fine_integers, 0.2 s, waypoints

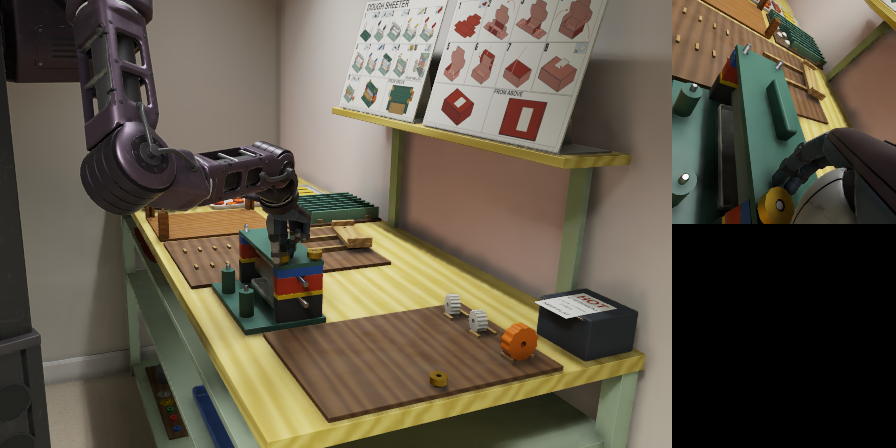R 322 -232 138, 0 0 -100, 86 51 0, 36, tips 13 15 105, 20 63 105, 6 64 105, -9 34 55, -18 33 50. Base. Camera -362 -1057 486, 68 69 -26, 72 -70 3
32185,-23207,13792,-15584,-27237,9,3560,1267,1538,10454,1973,6328,10547,550,6387,10505,-866,3414,5506,-1817,3259,5036,0,0,0

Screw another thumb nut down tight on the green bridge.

32249,-23177,13679,-15645,-27201,-2,2531,1251,2049,10454,1974,5743,10549,550,5899,10505,-872,3423,5454,-1793,3253,5038,1,5,0
